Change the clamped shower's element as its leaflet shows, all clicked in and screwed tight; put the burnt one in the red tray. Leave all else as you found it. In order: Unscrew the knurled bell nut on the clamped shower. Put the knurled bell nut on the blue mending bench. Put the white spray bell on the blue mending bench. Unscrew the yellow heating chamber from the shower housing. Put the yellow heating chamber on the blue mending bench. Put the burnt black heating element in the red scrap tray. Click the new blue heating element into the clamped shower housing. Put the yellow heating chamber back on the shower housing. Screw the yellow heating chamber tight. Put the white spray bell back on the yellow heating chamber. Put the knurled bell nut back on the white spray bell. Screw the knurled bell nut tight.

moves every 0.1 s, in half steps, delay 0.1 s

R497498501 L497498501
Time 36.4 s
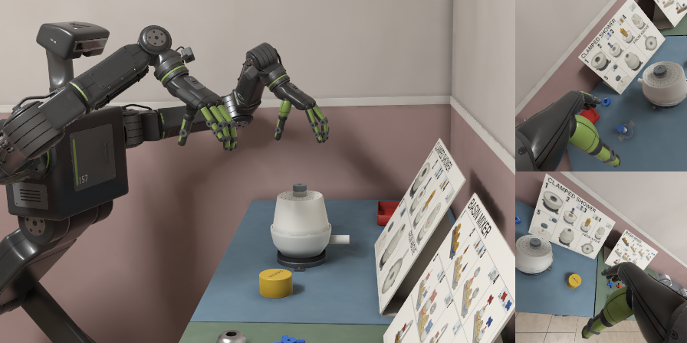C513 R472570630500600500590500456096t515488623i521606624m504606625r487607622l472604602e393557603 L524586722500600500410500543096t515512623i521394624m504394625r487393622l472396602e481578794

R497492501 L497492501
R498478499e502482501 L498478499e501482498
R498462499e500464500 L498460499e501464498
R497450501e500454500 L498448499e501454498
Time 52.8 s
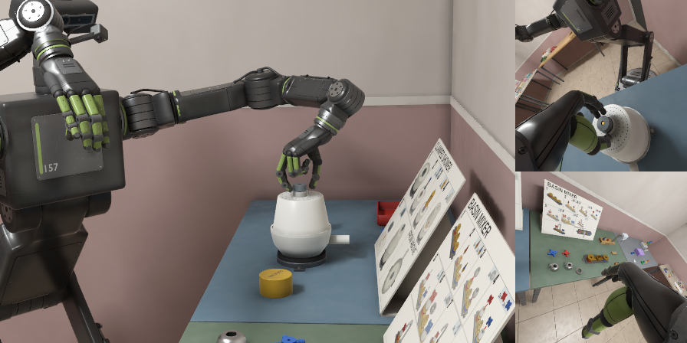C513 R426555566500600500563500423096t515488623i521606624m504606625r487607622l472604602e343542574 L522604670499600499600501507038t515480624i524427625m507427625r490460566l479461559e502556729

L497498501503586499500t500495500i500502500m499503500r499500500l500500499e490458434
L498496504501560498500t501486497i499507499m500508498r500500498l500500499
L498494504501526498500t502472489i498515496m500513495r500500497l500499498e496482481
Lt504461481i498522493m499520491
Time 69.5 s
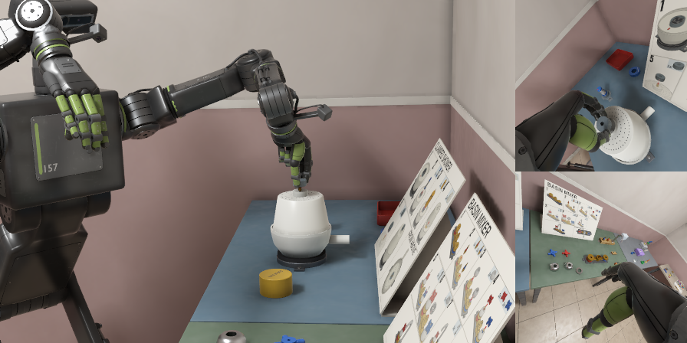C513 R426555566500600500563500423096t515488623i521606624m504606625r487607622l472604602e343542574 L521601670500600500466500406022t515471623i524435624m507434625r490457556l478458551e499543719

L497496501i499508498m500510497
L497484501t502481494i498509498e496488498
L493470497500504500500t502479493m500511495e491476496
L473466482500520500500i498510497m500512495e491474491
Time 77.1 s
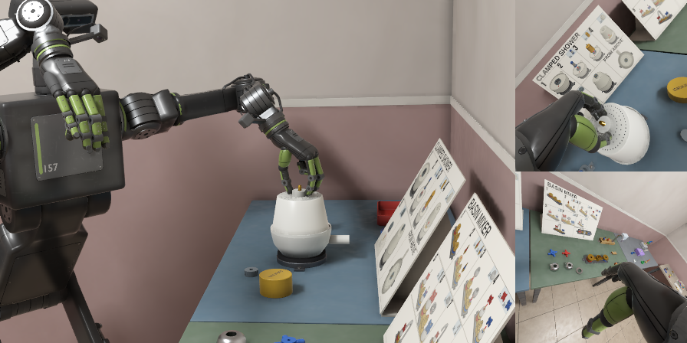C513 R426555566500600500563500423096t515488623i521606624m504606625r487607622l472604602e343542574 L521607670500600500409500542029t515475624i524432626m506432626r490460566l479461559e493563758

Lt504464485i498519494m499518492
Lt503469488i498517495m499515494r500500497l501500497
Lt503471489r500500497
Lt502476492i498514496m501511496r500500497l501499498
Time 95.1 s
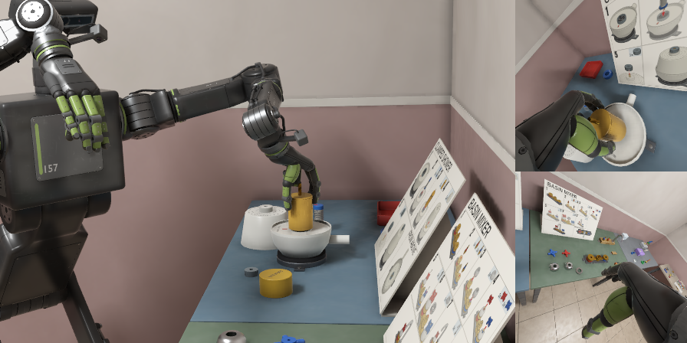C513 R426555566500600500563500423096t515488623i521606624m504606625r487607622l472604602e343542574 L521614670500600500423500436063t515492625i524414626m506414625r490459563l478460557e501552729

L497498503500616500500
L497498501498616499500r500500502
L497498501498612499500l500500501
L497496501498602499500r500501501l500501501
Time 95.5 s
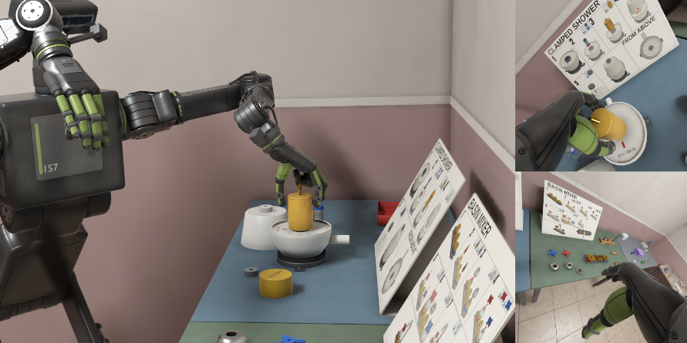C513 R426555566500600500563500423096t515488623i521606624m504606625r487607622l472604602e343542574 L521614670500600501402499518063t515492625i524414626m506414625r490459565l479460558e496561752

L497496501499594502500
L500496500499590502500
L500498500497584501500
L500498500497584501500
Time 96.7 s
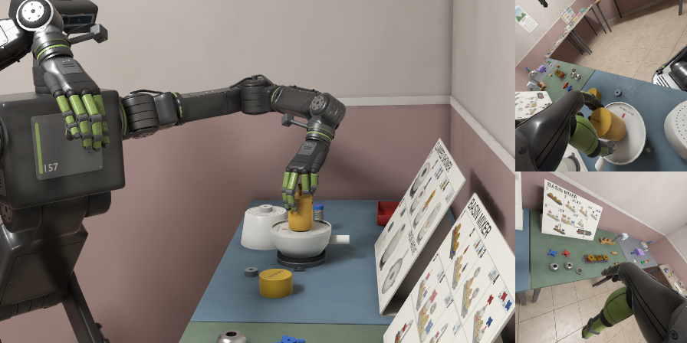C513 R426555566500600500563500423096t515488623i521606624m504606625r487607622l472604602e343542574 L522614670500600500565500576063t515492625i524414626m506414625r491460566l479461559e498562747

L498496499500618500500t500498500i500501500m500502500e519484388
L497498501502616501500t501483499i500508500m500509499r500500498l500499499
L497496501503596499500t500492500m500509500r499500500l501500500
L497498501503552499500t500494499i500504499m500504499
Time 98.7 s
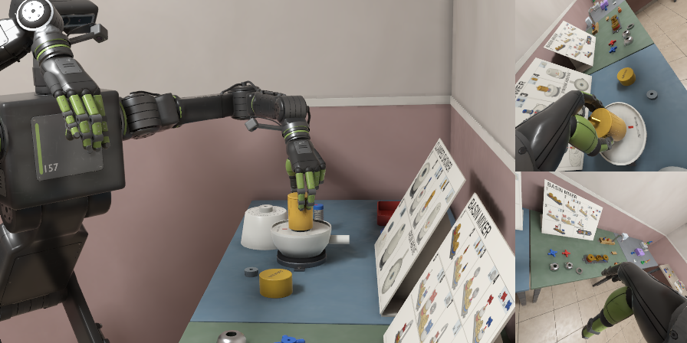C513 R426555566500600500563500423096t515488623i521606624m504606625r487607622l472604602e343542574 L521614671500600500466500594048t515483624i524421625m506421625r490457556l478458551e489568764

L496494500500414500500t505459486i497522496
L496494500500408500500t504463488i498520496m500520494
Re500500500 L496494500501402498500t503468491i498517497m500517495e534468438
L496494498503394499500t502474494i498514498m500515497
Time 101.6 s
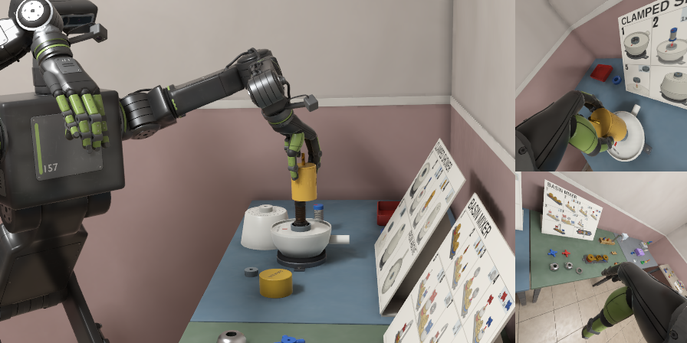C513 R426555566500600500563500423096t515488623i521606624m504606625r487607622l472604602e343542574 L524594664500600500436500423048t516484624i524421625m506421625r490457556l478458551e499543720

L528538397500558500500t502472493i498514498m500515496e499510438
L527562405500556500500t501473494i498513498m500514496e502524442
L522580420498548499500t501474494e504534451
L518596436498538499500e504542460
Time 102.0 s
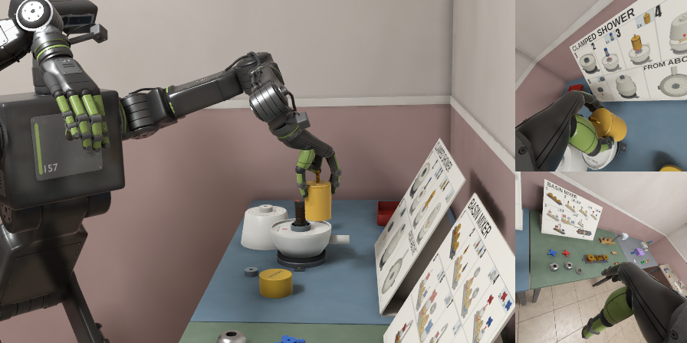C513 R426555566500600500563500423096t515488623i521606624m504606625r487607622l472604602e343542574 L530603642499600501411500455048t516484624i524421625m506421625r490457556l478458551e499544708

L511600455498528499500t501475494e505546465
L505600474498518499500t502473494e505548474
L501588487496508498500t502471493i498514498m500515496e504542482
L497568497t502469492m500516495e502532486
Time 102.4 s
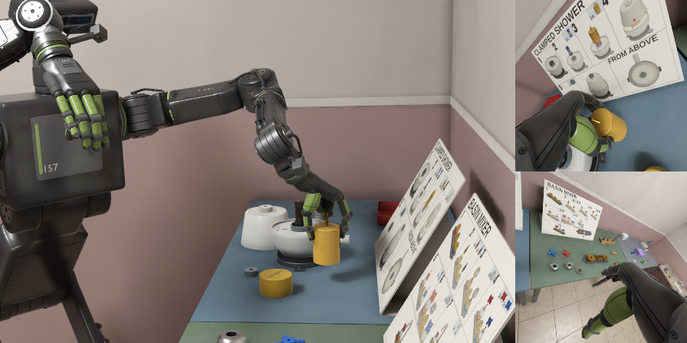C513 R426555566500600500563500423096t515488623i521606624m504606625r487607622l472604602e343542574 L533624634499600501404500472048t516484624i524421625m506421625r490457556l478458551e500553700

L497546501
L498528504
L498516504500500500500
hold
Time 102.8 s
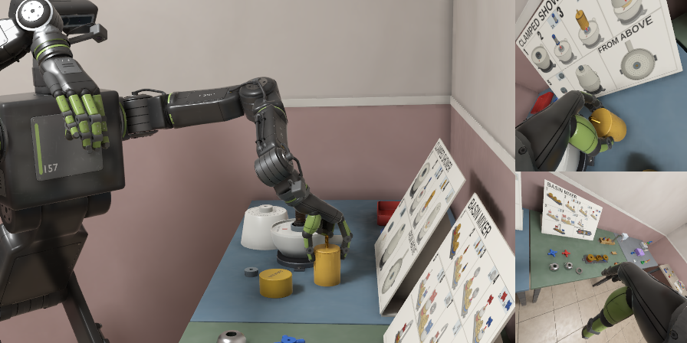C513 R426555566500600500563500423096t515488623i521606624m504606625r487607622l472604602e343542574 L533634633500600500404500472048t516484624i524421625m506421625r490457556l478458551e500558698

hold
Li498515498
hold
Lt501484497i499508499m501508498
L497500501t500499500i500499500m500500501
L497498501t500502500i500498500m500498500
Lt500504500i500496500m500496500
Lt500511500i500491500m500491500r500501502l500501501
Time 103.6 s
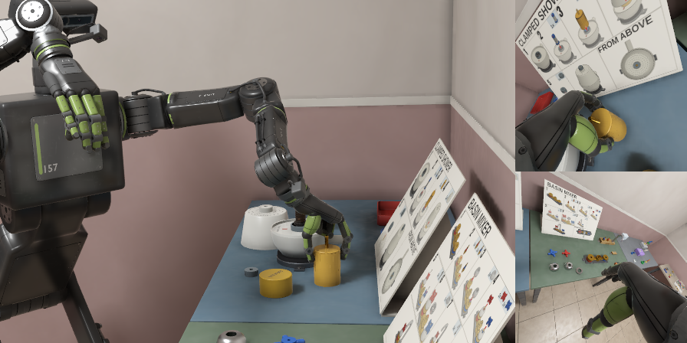C513 R426555566500600500563500423096t515488623i521606624m504606625r487607622l472604602e343542574 L533633633500600500404500472052t515486624i524419625m505420626r490457556l478458551e500559698

Lt500509500m501491500r501503503l501503503
Lt500505500i500497500m501497500r500502506l501502505
Lt499500500i500501500r500501504l500501503
L499488502t500499500l500500502
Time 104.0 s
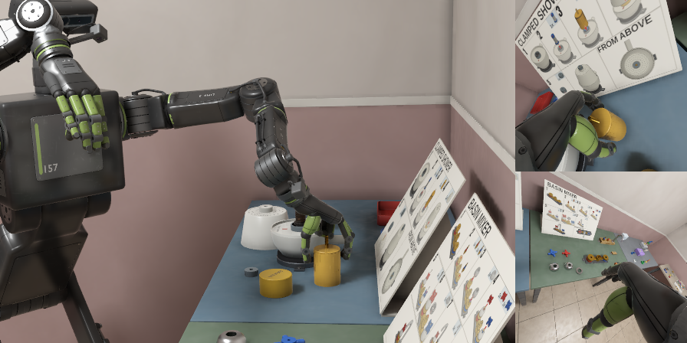C513 R426555566500600500563500423096t515488623i521606624m504606625r487607622l472604602e343542574 L533634633500600500404500472069t515495624i524411626m506411625r490460560l479461554e500559698

L499474502t500499500r500500502l500500502
L498450504l501500502
L498426505500502500500r500500502
L490414522500514500500t500488500i500511500m500512500r500500503l501500502e501458542
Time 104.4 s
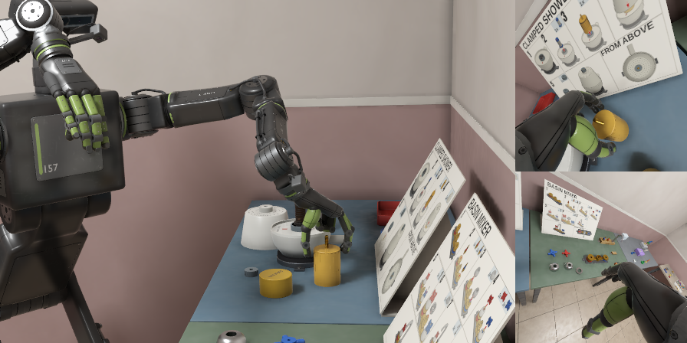C513 R426555566500600500563500423096t515488623i521606624m504606625r487607622l472604602e343542574 L533629634500600500404500472067t515494624i524412626m507412625r490460563l478461557e500556700

L483418554500530500500l500500502e506458586
L477428582500542500500t500489500i500511500m500512500
L472442597500552500500t500497500
L469460600500554500500t500498500i500504500
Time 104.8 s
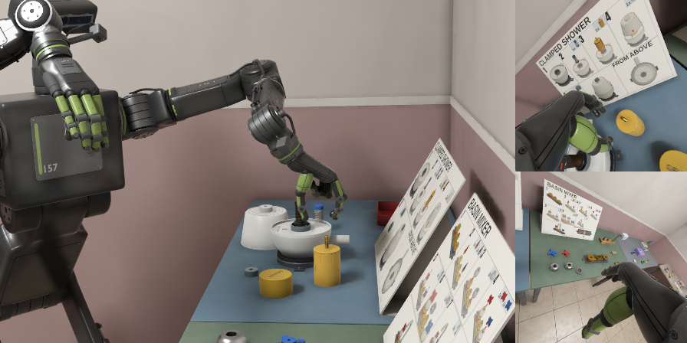C513 R426555566500600500563500423096t515488623i521606624m504606625r487607622l472604602e343542574 L530611644500600500400500492044t515483625i524423626m506425626r490460566l478461559e501549718

L469474595502552501500t500497500
L472484584502548501500t500496499i500503499m500503499
L476492568502538501500t501488498i499507499m500506498r500500498l501499498
L483498547500526500500t500499500i499500500m500499500r500500501l501500500
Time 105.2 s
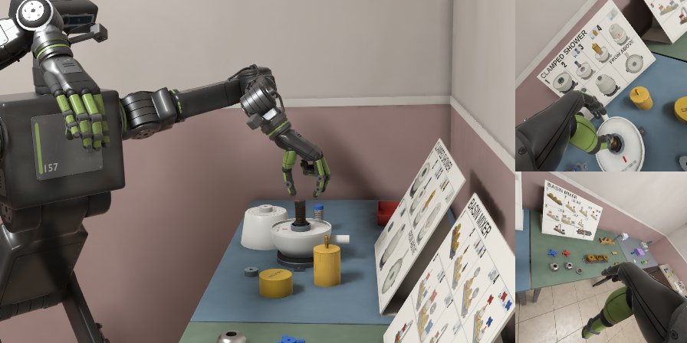C513 R426555566500600500563500423096t515488623i521606624m504606625r487607622l472604602e343542574 L523605664500600500405500530037t515479624i524428625m506428625r490460566l478461559e497557749

L490506522500514500500i500498501m500497501r500500501l500500501
L495510507
L497508503
hold
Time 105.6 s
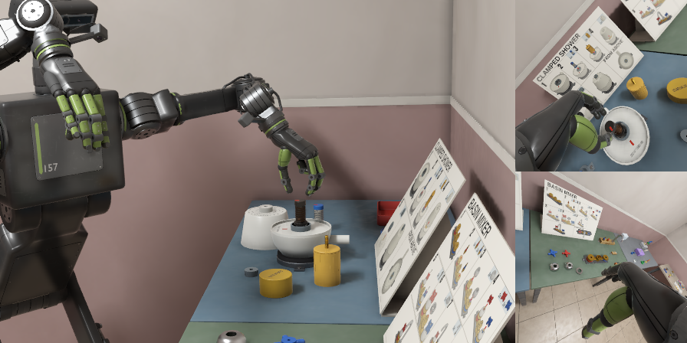C513 R426555566500600500563500423096t515488623i521606624m504606625r487607622l472604602e343542574 L521607670500600500409500542035t515478624i524428626m507428625r490460566l479461560e493562757

L497498501
hold
hold
hold
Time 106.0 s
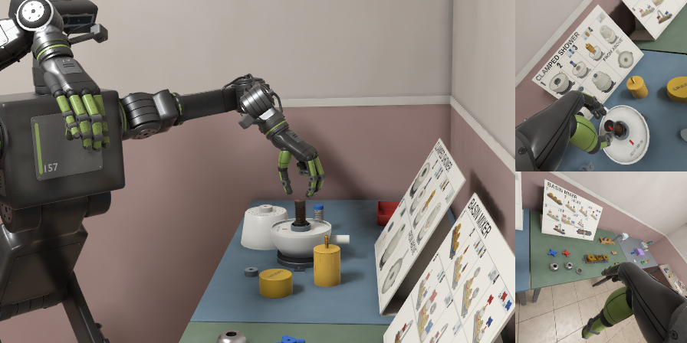C513 R426555566500600500563500423096t515488623i521606624m504606625r487607622l472604602e343542574 L521607671500600500409500542035t515478624i524428626m507428625r490460566l478461560e493563758

hold
L497518501500502500500
L497536501
L496536500
L496526498
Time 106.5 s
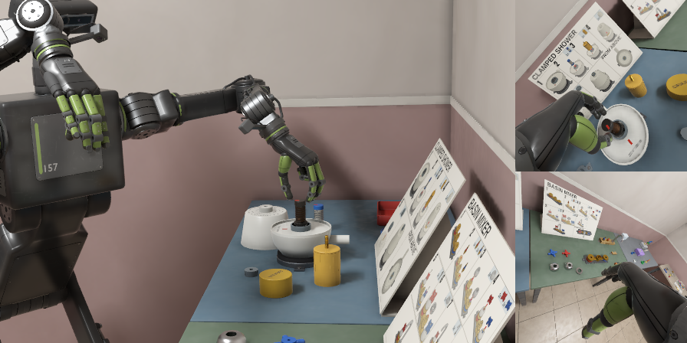C513 R426555566500600500563500423096t515488623i521606624m504606625r487607622l472604602e343542574 L521611670500600500410500543035t515478624i524428626m507428625r490460566l478461560e493564758

L497514501
L497502501
hold
Lt500495500i500507500m500505500
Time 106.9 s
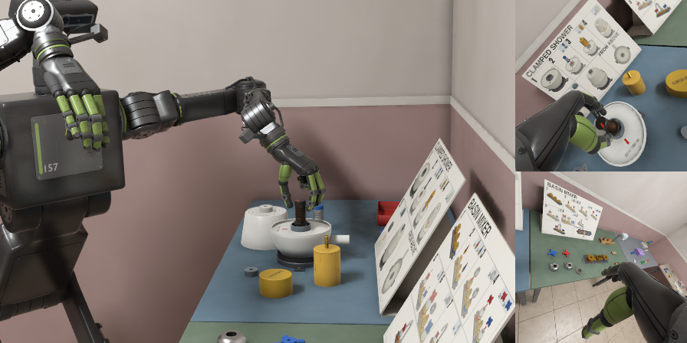C513 R426555566500600500563500423096t515488623i521606624m504606625r487607622l472604602e343542574 L521615670500600500410500543035t515478624i524428626m507428625r490460566l478461560e493564758

hold
Lt500495500m500506500
Lt500496499i500504499m500503499r500500499
Lt501486496i499508497m499507497r500500497l501500498
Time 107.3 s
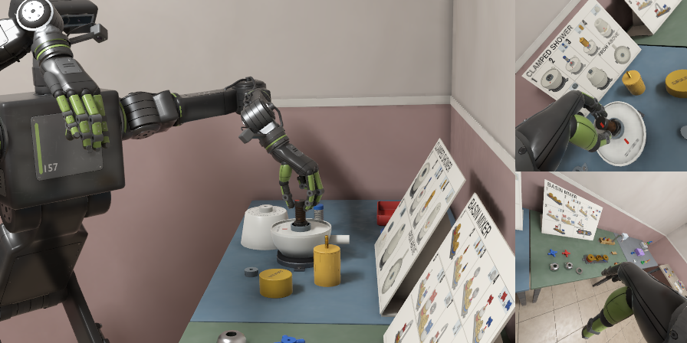C513 R426555566500600500563500423096t515488623i521606624m504606625r487607622l472604602e343542574 L521615670500600500410500543025t515473624i524435626m506433626r490460566l478461560e493564758

Lt503473490i498515495m499513495l501500497
Lt504463483i497521492m499517492r500500497
Lr500500497l501500497
Lt504467485i497519493m500514494r500500497
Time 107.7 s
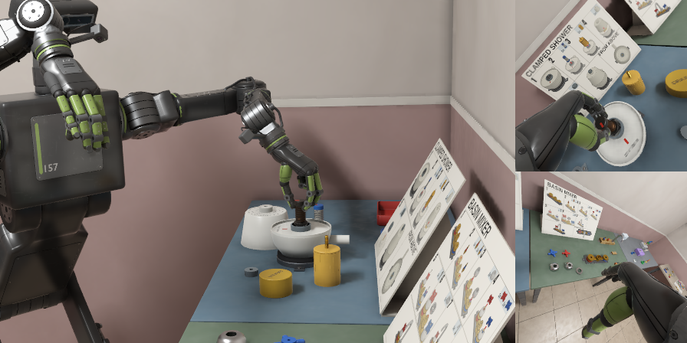C513 R426555566500600500563500423096t515488623i521606624m504606625r487607622l472604602e343542574 L521616670500600500410500543015t515468623i524438625m506438624r490460563l479461557e493564758

L498490499t503475490i497515495m500511496r500500497l500500498
L498484499t502478492i497513496m500509497r500500497l500500498
L498478499t502480493i497512496m500508497l500500498
L497482501t501484495i498510497m500506497r500499497l500499498
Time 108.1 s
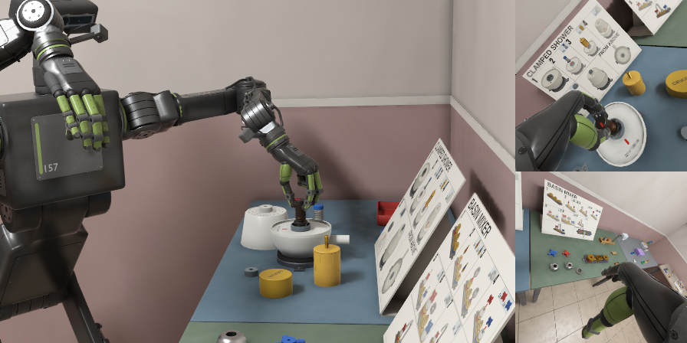C513 R426555566500600500563500423096t515488623i521606624m504606625r487607622l472604602e343542574 L521614670500600500409500543016t515468623i524438625m506437624r490460560l479461554e493564758

L497490501t500491497i499507498m500504498l500499498
Lt500492498m500503499
Lr500499499l500499499
Lt501488497i498508498m500505499
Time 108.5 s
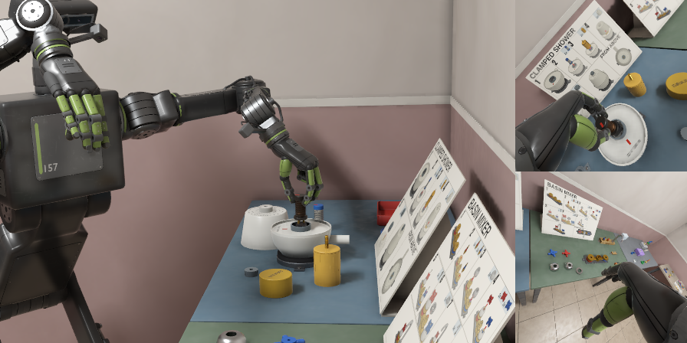C513 R426555566500600500563500423096t515488623i521606624m504606625r487607622l472604602e343542574 L521612670500600500410500543017t515469623i524437625m506437624r490459557l479460552e493564758

Lt502487496m500505498r499498499l500499499
Lt502486496i498509497m500506498
Lt502487497
L496496500
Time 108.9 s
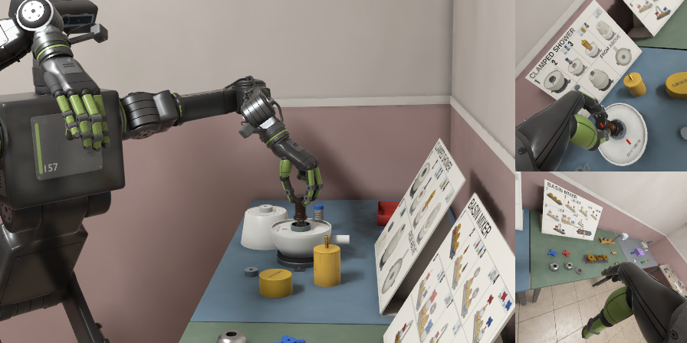C513 R426555566500600500563500423096t515488623i521606624m504606625r487607622l472604602e343542574 L521612670500600500410500543017t515469624i524437626m506437625r490458556l478458551e493564758

Lt502488497i499508498m500505498
Li499507498
Lt501489497m500504499
Lt501490497m500503499
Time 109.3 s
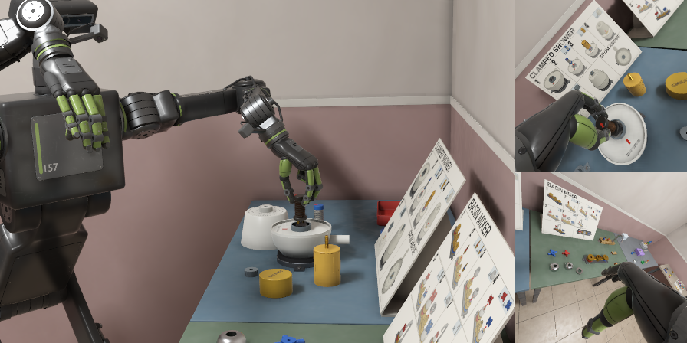C513 R426555566500600500563500423096t515488623i521606624m504606625r487607622l472604602e343542574 L521612670500600500410500543017t515470624i524438626m506438625r490457556l478458551e493564758

L497488501t501491498i499506498
L497470501t501492498m500503499
L512464516500498500500
L539472546500494500500t501492498i499505499
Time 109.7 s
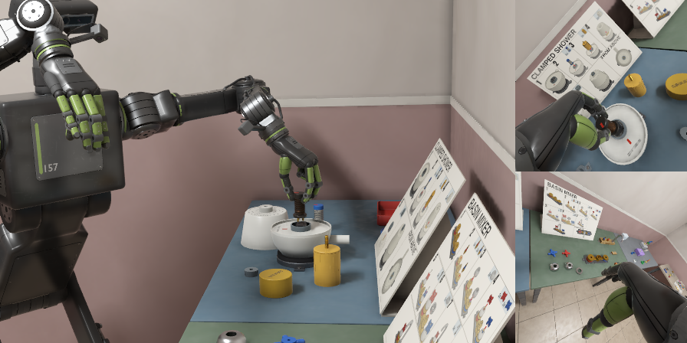C513 R426555566500600500563500423096t515488623i521606624m504606625r487607622l472604602e343542574 L521610670500600500410500543017t515470624i524438625m506437625r490457556l478458551e493563758

L563488574500490500500
L578502589500490500500
L585512595500490500500e466540542
L584516596501488498500e469538535
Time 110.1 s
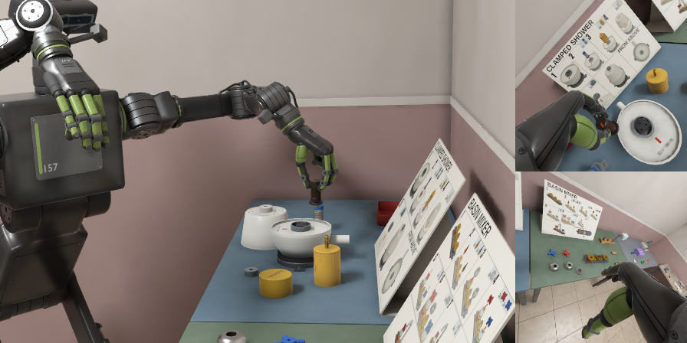C513 R426555566500600500563500423096t515488623i521606624m504606625r487607622l472604602e343542574 L533607684500600500407500537018t515470624i524437626m506437625r490457556l478458551e487569766

L584518596501488498500t501491498i499506498e475532526
L583516594501490498500e480520520
L582520596501490498500e489514510
L583518594501488498500e497508503
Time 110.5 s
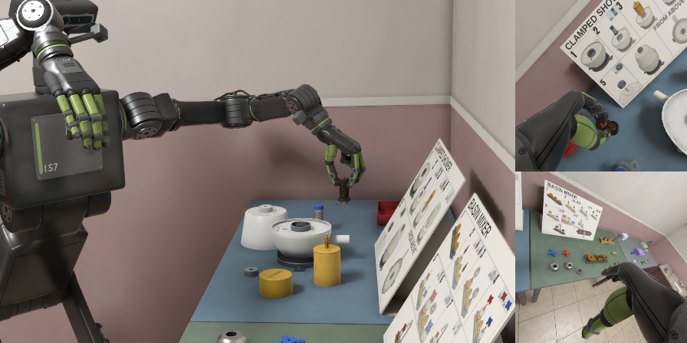C513 R426555566500600500563500423096t515488623i521606624m504606625r487607622l472604602e343542574 L552612706499600500405499530017t515470624i524438626m506437625r490457556l478458551e482576772

L584518596501488498500
L585518595501488498500t502492498
L585518595501488498500
L583518594501490498500
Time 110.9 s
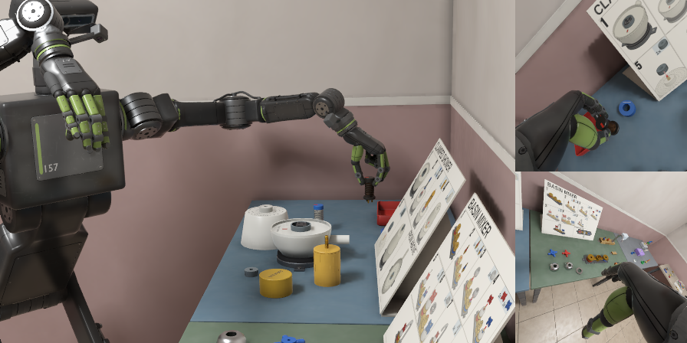C513 R426555566500600500563500423096t515488623i521606624m504606625r487607622l472604602e343542574 L570617727499600500402499522017t515470624i524438626m506437625r490457556l478458551e482576772

L577524587501490498500
L569534576500490500500
L550544555501492498500
L525550527
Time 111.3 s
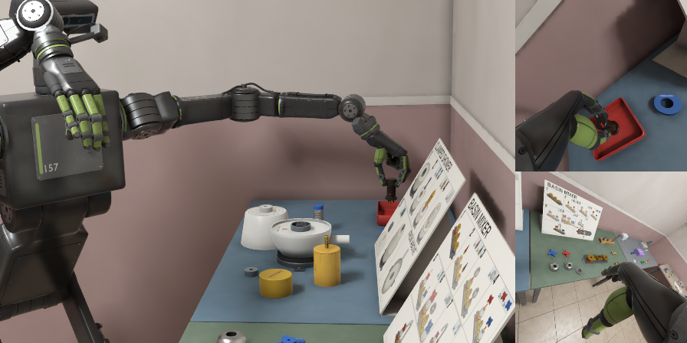C513 R426555566500600500563500423096t515488623i521606624m504606625r487607622l472604602e343542574 L587623746498600500401498514018t516470624i524438626m507437625r490457556l478458551e490568763

L505546504
L496532498
L496516498
L496504498
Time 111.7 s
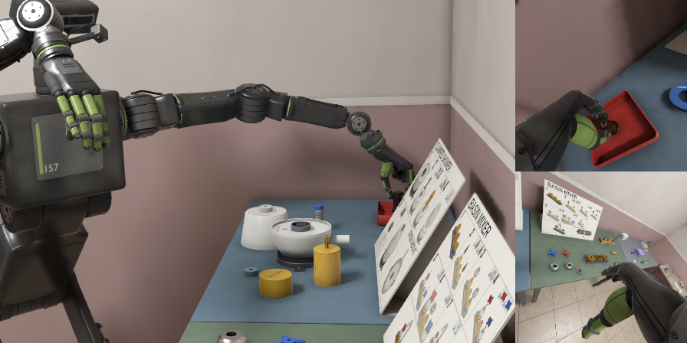C513 R426555566500600500563500423096t515488623i521606624m504606625r487607622l472604602e343542574 L590633750499600500401499513018t516470624i524438626m507437625r490457556l478458551e493568758

L496500498
Lt501491497i498506498
Lt501490497
Lt500495499i499503499m500502499
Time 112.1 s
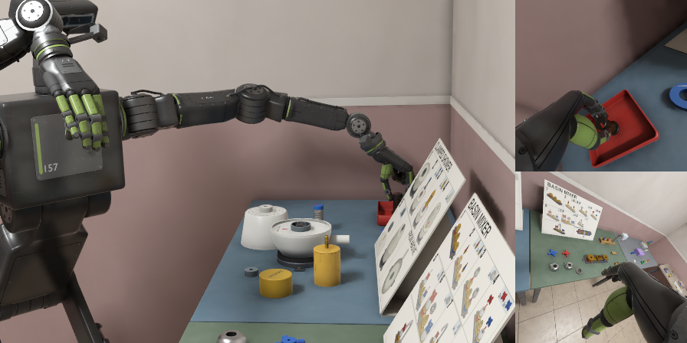C513 R426555566500600500563500423096t515488623i521606624m504606625r487607622l472604602e343542574 L590634750500600500401500512017t516470624i524438626m506437625r490457556l478458551e493568757

L496498498t500500501i501500500m500500501
Lt500503500i501497500m500497500
Lt500504500i500495500m500495500
Lt500509500i500489500m500490500r500500503l500501503
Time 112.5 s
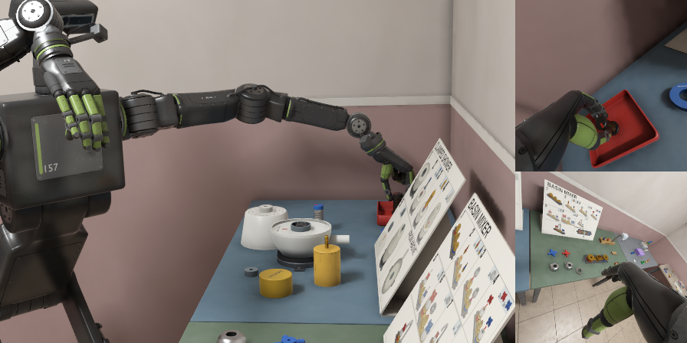C513 R426555566500600500563500423096t515488623i521606624m504606625r487607622l472604602e343542574 L591634749500600500401500512020t516471625i525436626m506436625r490457556l478458551e493568757

Lt500507500i499492500m500492500r500501503
Lm500496500r500502507l501502506
Lr500501504l501500503
L496484500r500500504l500500503
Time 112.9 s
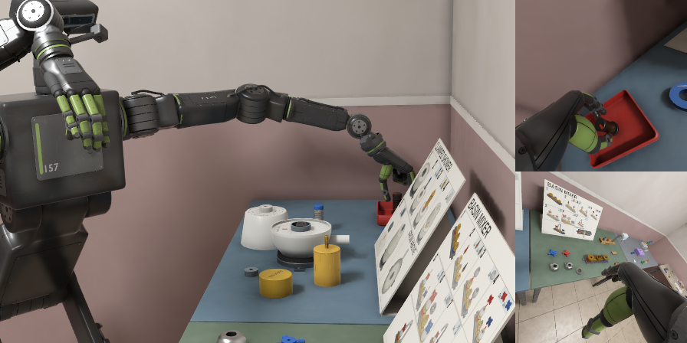C513 R426555566500600500563500423096t515488623i521606624m504606625r487607622l472604602e343542574 L591634749500600500401500513037t515479624i524427625m507427625r490459560l478460554e493568757

L496466500r500500502l500500502
L479454493498502499500r500500502
L448452479500508500500r500500502l501500501
L422458468500512500500l501500501e443536580
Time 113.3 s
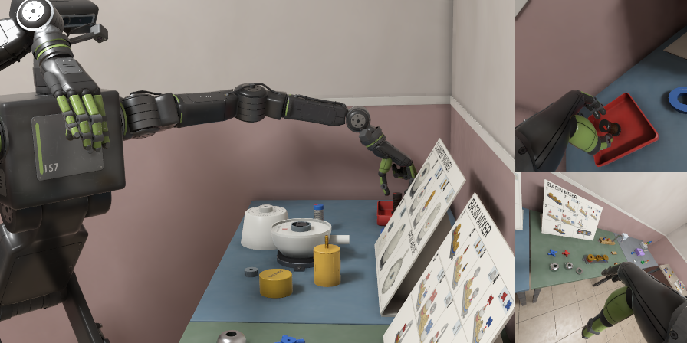C513 R426555566500600500563500423096t515488623i521606624m504606625r487607622l472604602e343542574 L589629749500600500401500513038t515479624i524427625m507427625r490459564l478460558e491568761

L400472460500516500500r500501501e434540576
L384486455500518500500r500501501l500501501e433538567
L378492450500520500500e430536559
L377496448499520502500e435528548
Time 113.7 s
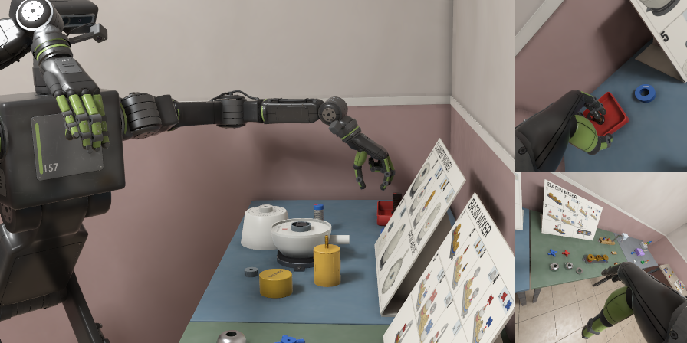C513 R426555566500600500563500423096t515488623i521606624m504606625r487607622l472604602e343542574 L570623740501600500403501524038t516480624i524427625m507427625r490460566l479461559e477577777

L378498450501520503500e438524540
L388496452499518502500e450520528
L402500459498516504500e461516520
L424506469500512504500
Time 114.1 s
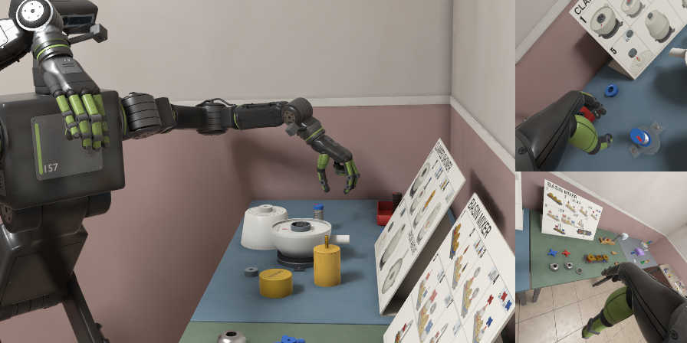C513 R426555566500600500563500423096t515488623i521606624m504606625r487607622l472604602e343542574 L545622729502600500407502536038t516480624i524427625m507427625r490460566l478461560e463582786

L455512482500508504500
L480514491
L491510496499502502500
L495504498
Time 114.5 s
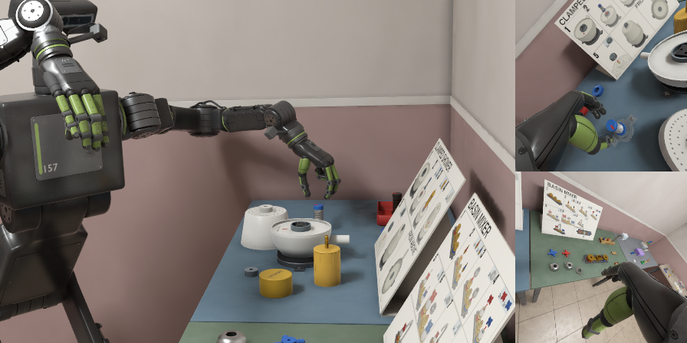C513 R426555566500600500563500423096t515488623i521606624m504606625r487607622l472604602e343542574 L535624725500600500409500542038t516480624i524427625m507427625r490460566l478461560e459584788

L496500498
hold
hold
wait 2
L498516499
